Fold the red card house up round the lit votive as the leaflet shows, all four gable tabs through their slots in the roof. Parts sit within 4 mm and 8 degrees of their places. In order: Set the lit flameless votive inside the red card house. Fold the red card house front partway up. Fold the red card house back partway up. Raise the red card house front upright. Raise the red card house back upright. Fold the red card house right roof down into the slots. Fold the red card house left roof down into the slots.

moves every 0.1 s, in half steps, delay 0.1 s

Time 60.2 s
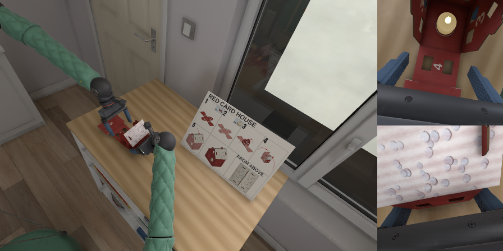C549 R468710399442571539556500583091e495700255 L446700414535590476443500418101e315604468

L464494522494500490500
L442492539492500486500
L426492551487500482500
L418496554486500480500e371558498
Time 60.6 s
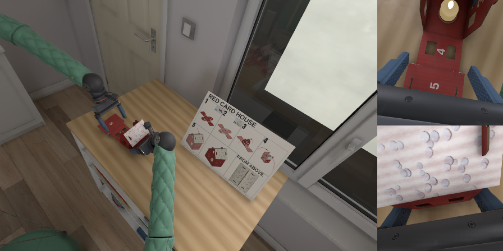C549 R468710399442571539556500583091e495701255 L434699422544585470443500418101e293612468

L423502551485500479500e380556490
L440518543484500477500
L456536528484500477500
L485544509486500480500
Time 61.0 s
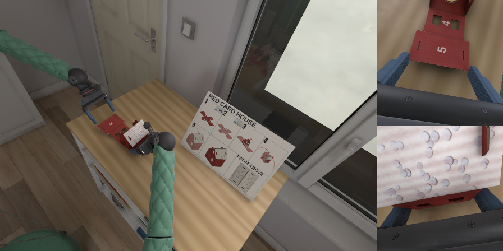C549 R467710399442571539556500583091e495701255 L421702431556574462443501418101e273621466

L508536493488500484500
L522510482492500491500
L524482478
L524458478
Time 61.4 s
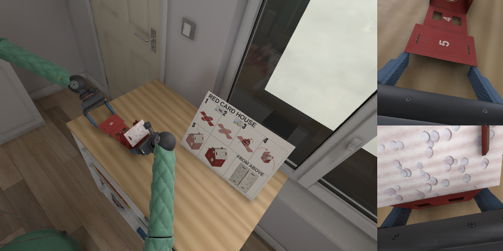C549 R468710399442571539556500583091e495700255 L423708430562565457443500418101e270628465

L523444479e529480506
L528438476501500502500e539470507
L535438470502500503500
L544442464505500504500
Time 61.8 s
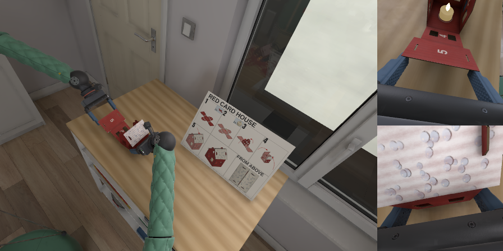C549 R468710399442571539556500583091e495701255 L430696425562566457443500418101e276622467

L551446460506500506500
L554458458504500507500
L558468456504500507500e590460507
L558480456505500504500e591460504
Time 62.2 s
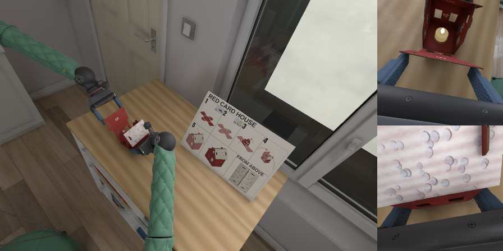C549 R468710399442571540556500583091e495701255 L440687418559570459443500418101e287615468

L553488459505500504500
L544496464503500505500
L534500471502500503500
L523502479
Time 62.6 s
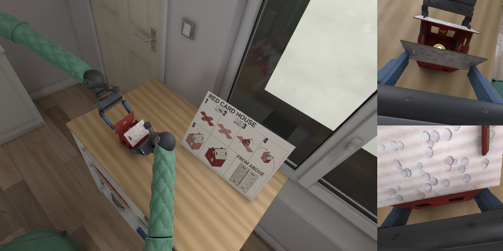C549 R468710399442571539556500583091e495700255 L451686411556573461443500418101e303607468

L515500486
L508500490
L507502491
hold
